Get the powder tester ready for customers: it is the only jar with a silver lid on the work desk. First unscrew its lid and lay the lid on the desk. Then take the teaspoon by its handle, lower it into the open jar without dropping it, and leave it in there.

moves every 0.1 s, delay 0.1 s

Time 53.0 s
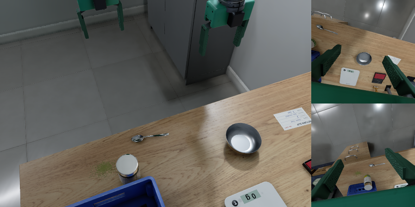C552 R457618414500600500593500535104e447591501 L545617391500600500593500536104e555579482

hold
B504497497
B513490489
B526480479
B537471470
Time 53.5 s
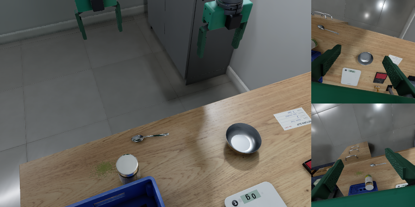C552 R453619410500600500594500533104e445591497 L540617385500600500594500533104e552579475

B544465466
B544464465
B540468468
B531476475
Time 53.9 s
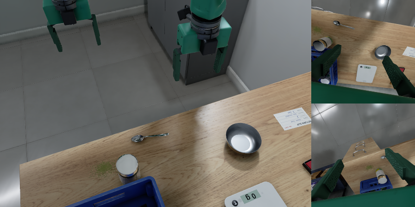C552 R436618393500600500597500524104e437591481 L521617360500600500597500524104e542579449

B515486484
hold
hold
hold
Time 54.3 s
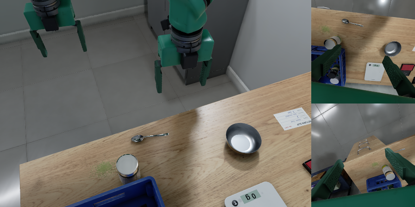C552 R432618391500600500598500521104e435591478 L515617355500600500598500521104e539579443

hold
hold
hold
hold
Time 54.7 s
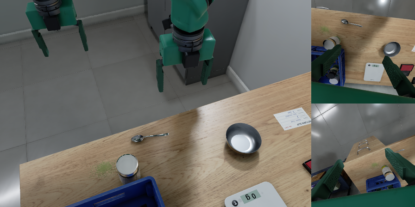C552 R432618391500600500598500521104e435591478 L516617355500600500598500521104e539579443

hold
hold
R500502500 L500502500
R500507500e500507500 L500507500e500507500
R500514500e500514500 L500515500e500515500
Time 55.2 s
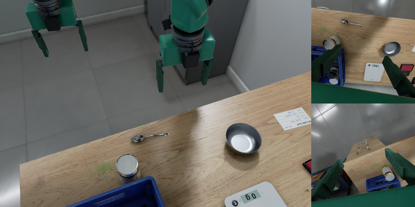C552 R432619391500600500598500521104e435592478 L515618355500600500598500521104e539579443

R500523500e500522500 L500523500e500522500
R500529500e500528500 L500528500e500526501
R500529500e500528500 L500528500e500527501
R500526500e500526500 L500526500e500526500
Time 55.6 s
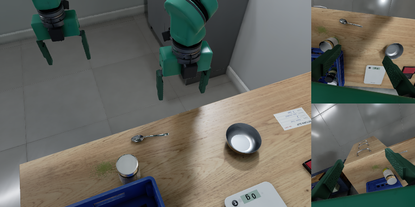C552 R432629391500600500598500521104e435601478 L515628355500600500598500521104e539589443

R500524500e500525500 L500524500e500525500
R500526500e500526500 L500525500e500525500
R500524500e500525500 L500524500e500525500
R500524501e500524500 L500524500e500524500
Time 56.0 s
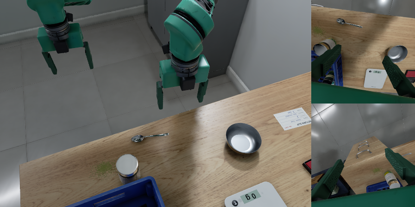C552 R432638391500600500598500521104e435609478 L515637355500600500598500521104e539596443

R500519500e500520500 L500519500e500522499
R500514500e499515499 L500513500e499516499
Re500507500
R500501500
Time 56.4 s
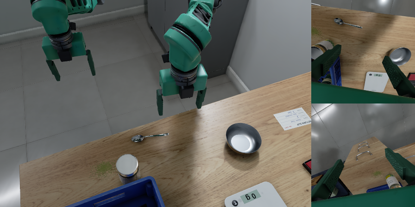C552 R432645391500600500598500521104e435617478 L515643355500600500598500521104e539605443

hold
hold
hold
R503501495500500500471 L504504504501504497486
R506501491500501500500 L508507508501510493500
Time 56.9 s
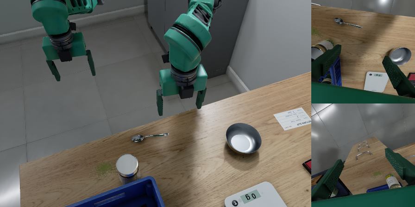C552 R432644391500600500598500521104e435617478 L516643355500600500598500521104e539605443

R510502485 L513510512502516488500
R512503482500501500500 L517511514503520484500
R516504478500502500500 L519511516504524481500
R518504474 L521511516504527479500
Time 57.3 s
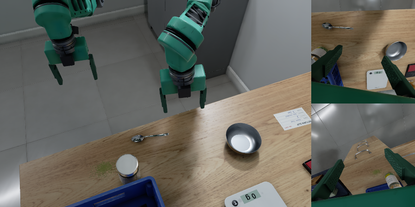C552 R435645386500600500598500520098e434618473 L520646359514599501599486503094e538605446

R520504472499502500500 L520509515504528478500
R520504471499502500500 L519507513504528478500
R520504471500503500500 L515504509504528478500
R520504470 L512502507504528478500e500513521
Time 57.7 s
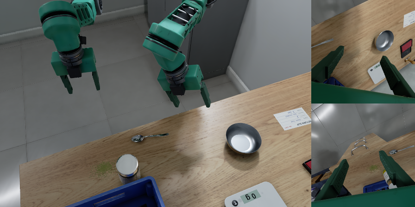C552 R443647374500600500599500517075e434620459 L529650365544590493582457463090e537606456

R521505470499502499500e503501480 L508501504504528478500e500517520
R521505471499502499500 L505500502504528478500e501515520
R520504471499503500500 L500500499504528478500e502509519
R520504469500503500500 L496501496504528478500
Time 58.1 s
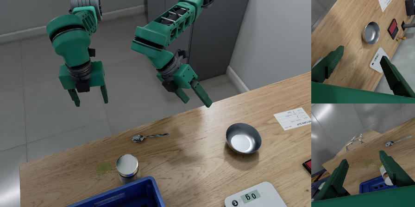C552 R451649363500600501599500513075e436619448 L531650366563574477547440435090e538611464

R520504469 L491500493503528478500
R521504470499502500500 L486499491503528478500
R520504471499502500500 L481501489504528478500
R521505471499502500500 L477503487504529478500
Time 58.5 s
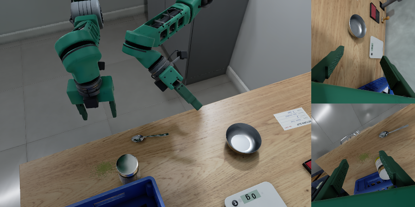C552 R458651351500600500599500510075e440620436 L527650364569556454500436423090e539614470

R520504470499503500500 L471505485504529478500
R520505471 L467507483504528478500e500504506
R521504470500502499500 L462508480504528478500
R520504470500502499500 L459510478503528479500
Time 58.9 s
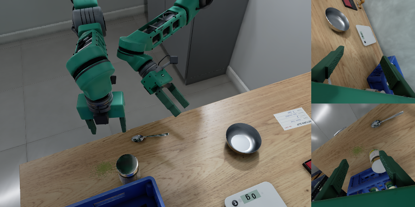C552 R466653339499600500600501507075e444619424 L516652358561539431454447429090e539616472

R519504471499503500500 L455513477504529479500
R518504475499502500500 L453517476504529479500
R515504479 L450520476504529479500
R512503481500501499500e504496490 L449523476504528479500e489503489
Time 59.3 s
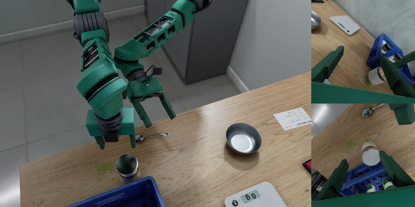C552 R473654329500600500600500504075e448616414 L498657349541528413418469452090e536619470

R510502485499502500500 L451523478504526481500
R508502489 L457522481503523484500
R505500494 L466519486502518488500
R502501498 L476515490502513491500
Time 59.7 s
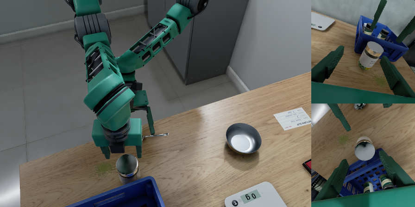C552 R477655323500600500600500502075e450615411 L480666342517524404402494481090e532620466

L487507495501507495500
L495504498
hold
hold
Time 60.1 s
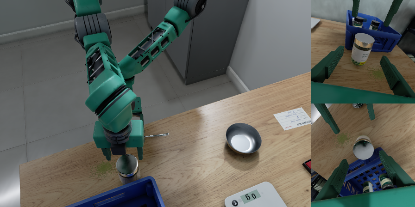C552 R477655323500600500600500502075e450615410 L475669340510524403401500490090e530620465

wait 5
Re502516494
hold
R500501500500501500500 L501501498500500500490
R500505500500505500500 L502505490
R500511500500509500500 L503510481
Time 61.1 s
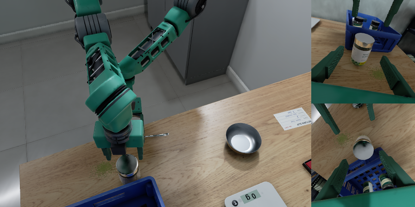C552 R477655323500600500600500502075e450615411 L475669340510524403401500490090e531620464

R500516500500513500500 L504514472
R500518500500516500500 L504517467
R501520500500518500500 L505518465
R501521499500519500500 L504518466
